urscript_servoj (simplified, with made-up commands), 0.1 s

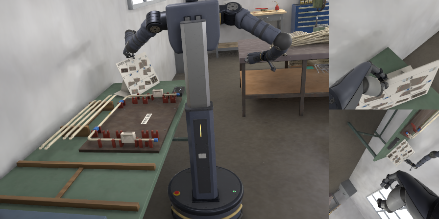R joints -53 45 22 110 -27 33 -41, 376 -393 1057, 100 -4 0, 4 94 -35, 34, tips 15 22 124, 24 71 126, 6 72 125, -10 40 66, -22 40 59. L joints 47 39 -14 55 27 -78 66, 659 523 1076, 20 -37 -91, -33 -90 29, 0, tips 15 -43 123, 22 -54 125, 6 -55 124, -10 -43 56, -22 -42 51. Torso joints 895. Base. Camera -1728 -17 1562, 92 13 -37, 9 -99 -11
right: servoj([-0.9255, 0.7848, 0.3810, 1.9285, -0.4716, 0.5805, -0.7141])
right: rq_move(164)
right: set_thumb([0.015, 0.022, 0.124])
right: set_index([0.024, 0.071, 0.126])
right: set_middle([0.006, 0.072, 0.125])
right: set_ring([-0.010, 0.040, 0.066])
right: set_little([-0.022, 0.040, 0.059])
left: servoj([0.8189, 0.6757, -0.2361, 0.9680, 0.4688, -1.3533, 1.1533])
left: rq_move(255)
left: set_thumb([0.015, -0.043, 0.123])
left: set_index([0.022, -0.054, 0.125])
left: set_middle([0.006, -0.055, 0.124])
left: set_ring([-0.010, -0.043, 0.056])
left: set_little([-0.022, -0.042, 0.051])
set_torso([0.895])
set_base([0.000, 0.000, 0.0000])

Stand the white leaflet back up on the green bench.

right: rq_move(163)
left: servoj([0.8640, 0.6650, -0.2381, 0.8618, 0.4785, -1.3116, 1.1035])
left: set_thumb([0.023, -0.076, 0.103])
left: set_index([0.019, -0.034, 0.115])
left: set_middle([0.005, -0.040, 0.116])
left: set_ring([-0.011, -0.043, 0.056])
set_base([0.000, 0.000, -0.0001])
